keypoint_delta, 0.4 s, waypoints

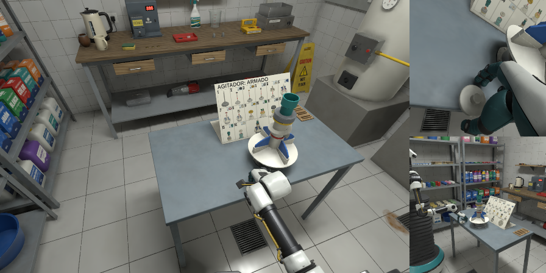R 208 714 432, 0 100 1, 2 -1 100, 72, tips 15 4 124, 24 90 125, 7 90 125, -10 40 67, -22 39 59. Base. Head -18 42. Camera 733, 1 70 72, 100 -1 0

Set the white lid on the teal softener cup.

R500504500500500508500500493t500506500i500494500m500494500r500499499l500500500 B500500500
